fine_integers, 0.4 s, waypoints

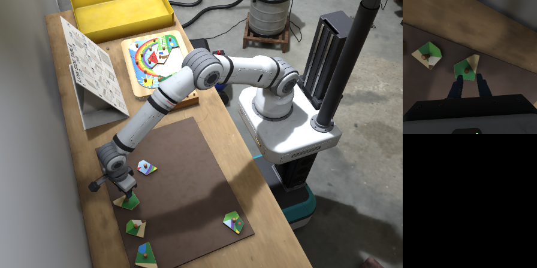R 704 163 933, 0 -1 -100, 47 -88 1, 30. Base. Camera 652 827 2078, -20 -56 -80, -94 34 -1
70366,16348,93303,30412,7634,-41,3035,0,0,0

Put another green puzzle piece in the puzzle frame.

70647,17305,92514,30306,8272,26,3035,1,-1,0
